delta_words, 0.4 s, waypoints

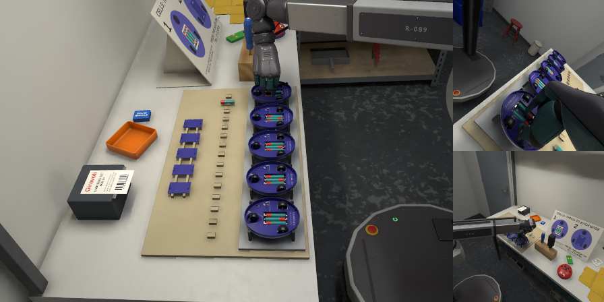R 67 723 1010, -1 99 12, 4 12 -99, 9, tips 15 27 122, 15 67 123, 6 36 86, -8 31 78, -18 32 71. Base. Camera 778, -7 69 72, 100 10 0

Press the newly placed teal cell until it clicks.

R up 6 away 1 tipaway 0 open 2t500499500i500503500m500500500r500500499l500500500 B500500500
